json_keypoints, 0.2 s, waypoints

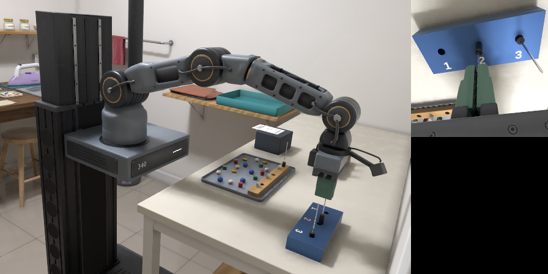R 689 19 119, -1 0 -100, 1 -100 0, 1. Base. Camera 829 -760 477, -50 81 -32, 84 54 8
{"arm": {"points": [689.6, 19.6, 239.4, 688.9, 30.1, 119.4, 689.1, 8.7, 119.4]}, "base": [0.0, 0.0, 0.000]}

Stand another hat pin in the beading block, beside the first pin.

{"arm": {"points": [689.9, 19.9, 233.2, 689.1, 29.8, 113.1, 689.2, 9.7, 113.2]}}
